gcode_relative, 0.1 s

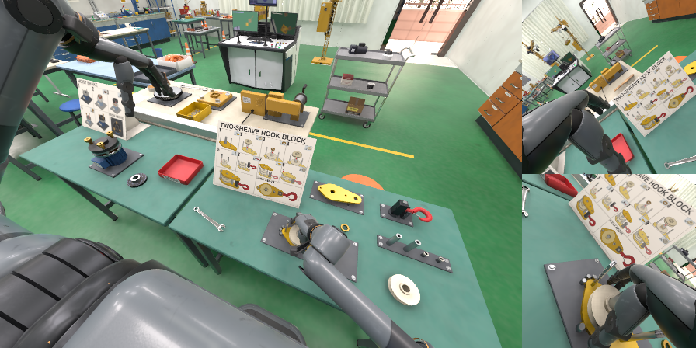R 429 11 814, 0 1 -100, 86 51 1, 92, tips 17 -7 123, 29 101 125, 6 101 125, -13 42 61. L 405 451 1246, 0 0 -100, -100 0 0, 96, tips 17 13 122, 29 -106 123, 6 -107 125, -18 -107 121. Base. Camera 123 32 1437, 62 27 -73, 40 -92 0

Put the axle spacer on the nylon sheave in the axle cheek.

T1 G91 G1 X0.0 Y0.0 Z0.0 A0.0 B0.0 C0.0 S92.9
